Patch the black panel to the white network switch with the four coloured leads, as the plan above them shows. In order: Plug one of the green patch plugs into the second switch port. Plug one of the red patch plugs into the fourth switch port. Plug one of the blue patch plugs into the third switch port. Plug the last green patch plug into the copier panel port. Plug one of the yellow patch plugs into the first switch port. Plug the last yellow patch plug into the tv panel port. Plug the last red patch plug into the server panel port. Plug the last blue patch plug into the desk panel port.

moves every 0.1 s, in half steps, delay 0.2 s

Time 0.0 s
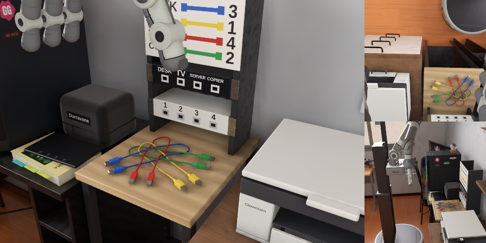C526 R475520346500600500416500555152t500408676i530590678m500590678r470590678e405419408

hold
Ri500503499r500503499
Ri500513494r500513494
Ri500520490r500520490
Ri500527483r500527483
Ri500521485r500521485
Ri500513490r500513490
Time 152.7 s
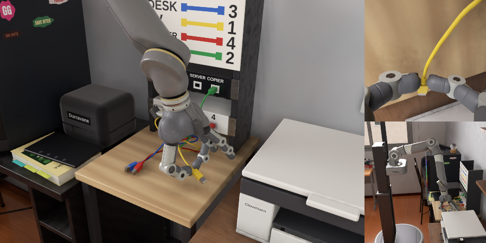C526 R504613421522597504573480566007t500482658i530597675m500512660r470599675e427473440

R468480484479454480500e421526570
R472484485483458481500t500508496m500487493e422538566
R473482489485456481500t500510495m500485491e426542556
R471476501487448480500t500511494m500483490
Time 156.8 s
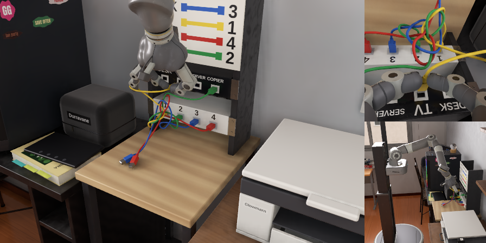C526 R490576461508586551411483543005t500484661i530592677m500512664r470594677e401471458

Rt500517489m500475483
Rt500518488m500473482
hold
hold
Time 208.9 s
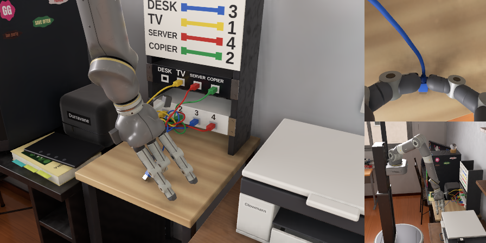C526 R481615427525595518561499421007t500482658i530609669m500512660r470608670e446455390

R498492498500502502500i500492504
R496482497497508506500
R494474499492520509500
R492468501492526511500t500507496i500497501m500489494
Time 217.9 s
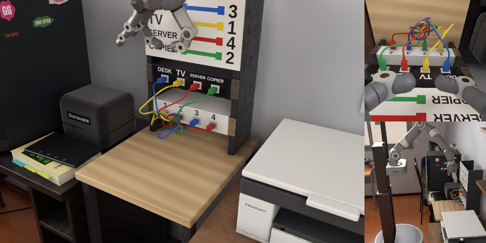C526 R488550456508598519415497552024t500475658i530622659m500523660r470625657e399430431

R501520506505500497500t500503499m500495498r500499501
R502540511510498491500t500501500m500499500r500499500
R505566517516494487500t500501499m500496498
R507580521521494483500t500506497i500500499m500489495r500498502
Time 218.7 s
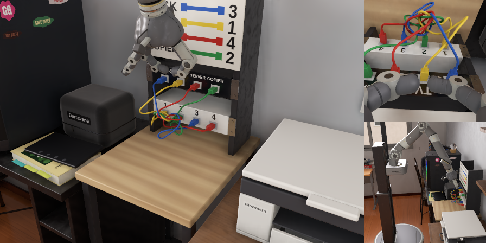C526 R490569462519592535413499549011t500480657i530619662m500514658r470621660e407434429

R505524509505500497500i500503497
R503514507i500503497
R500506502502500498500i500504497
R500502500i500505496
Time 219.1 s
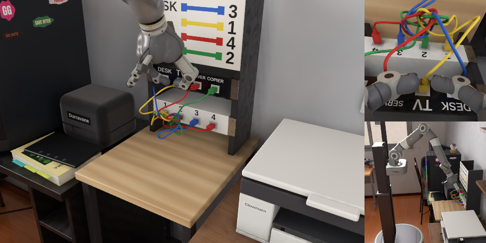C526 R491576464521590539412500548014t500480658i530617664m500517660r470621661e413438429

Ri500506495
Ri500505496
Rt500505500i500505496m500495500r500504496
Rt500502499i500503497m500496498r500503497
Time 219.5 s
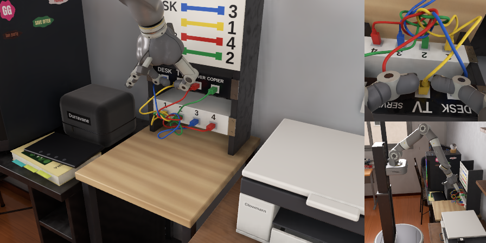C526 R491577464522589540412500548014t500480658i530621661m500518660r470621660e414438428

Rt500501500i500502498m500499500r500504496
Rt500501500m500497499r500504496
Rt500505498i500499500m500490496r500502499
Rt500503501i500503497m500498501r500505496
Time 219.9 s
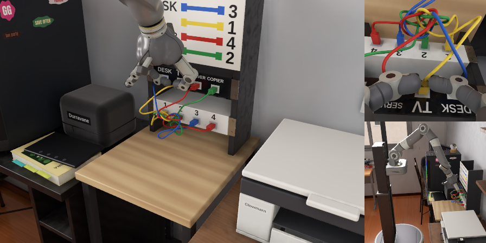C526 R491577464522589540412500548009t500483657i530622659m500515659r470620661e414438428

Rt500504498i500502498m500495498r500503497
Rt500500501i500506494m500503502r500502498
Ri500505496r500502498
R503500505m500504502
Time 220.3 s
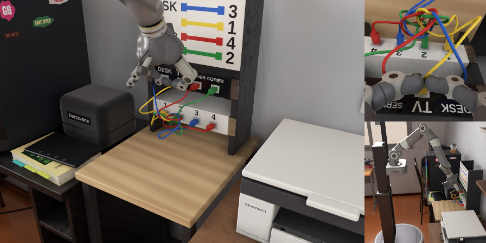C526 R491576464522589540412500548000t500486657i530620661m500510658r470623658e414438428

R505500509i500505496m500502501r500501499
R504500511
R505500509
R506498513
R505498517t500499501
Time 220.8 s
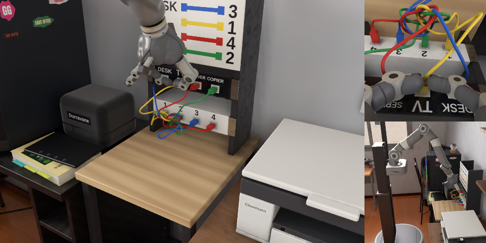C526 R492577465522589540412500548004t500486657i530624658m500513660r470625657e414439429

R505500519
R506498523
R506498527t500498502
R507498530t500498503
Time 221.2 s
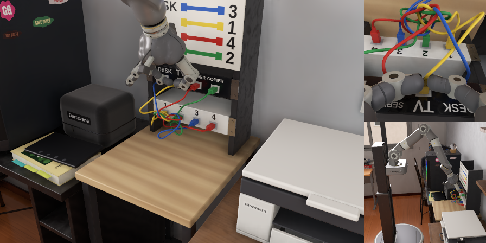C526 R493577465522589539413500549003t500486656i530625657m500513660r470624657e414440429

R507498532
Rt500497504
hold
Rt500497505
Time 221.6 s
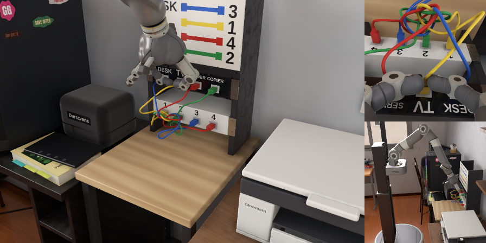C526 R493577466522589539413500550003t500486656i530625657m500513660r470624657e414440430

R506498527
R503498521m500499500
R502498512500496500500t500491505m500505500
R501500504t500490505
R500498498t500489504
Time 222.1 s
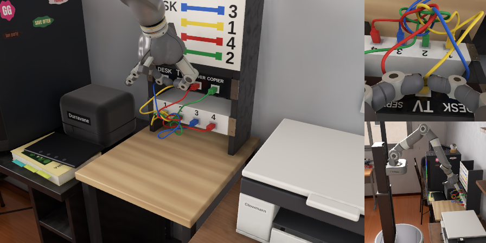C526 R492577466522589539413500549004t500486657i530625657m500513660r470624657e414439429

R501494494t500490504
R497484491t500496501
R493470483499500504500t500503498
R488456474497502506500t500499497m500505500
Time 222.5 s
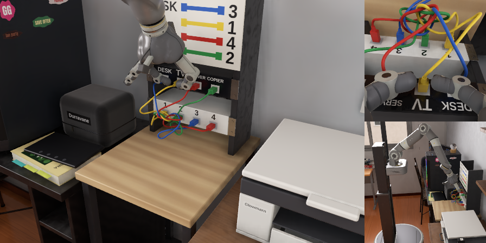C526 R492576465522589540412500548019t500476661i530625657m500518660r470625657e414438429

R484442465493504507500t500495498m500509500
R478432460488506510500t500497499m500505500
R478426452486506512500t500490499m500510500
R480426448484504511500t500490500m500510500
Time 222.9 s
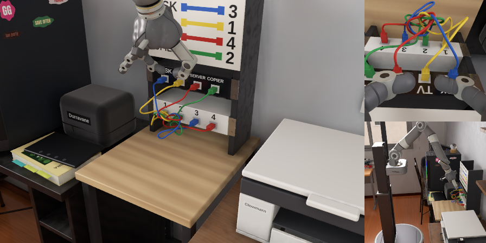C526 R489565458519591536413498550026t500474659i530625657m500523660r470625657e409432426

R482432448484502511500t500491500m500509500
R485442455486500510500
R489460468491500507500
R493476481493500505500t500499500
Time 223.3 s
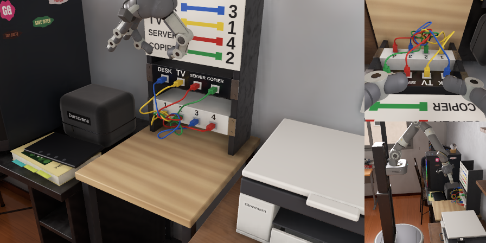C526 R484549447512596526415497552045t500465658i530625657m500534660r470625657e399423423

R497490491
hold
hold
hold
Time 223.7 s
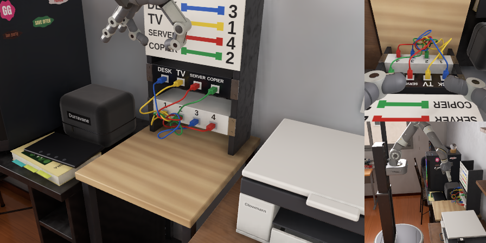C526 R483545443510597522415497552048t500463658i530625657m500535660r470625657e396421421

hold
hold
hold
hold
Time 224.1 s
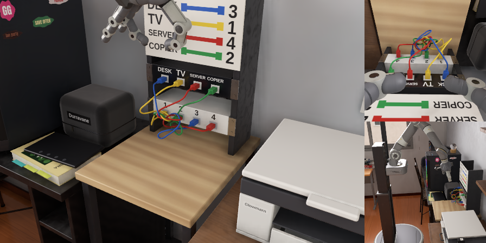C526 R483545443510597522415497552048t500463658i530625657m500535660r470625657e396421421

hold
hold
hold
hold
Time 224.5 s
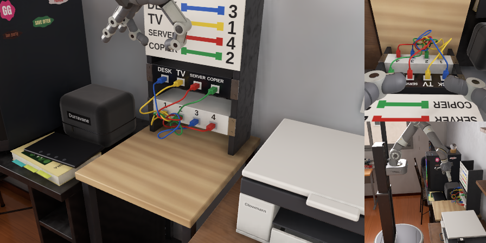C526 R483545443510597522415497552048t500463658i530625657m500535660r470625657e396421421

done
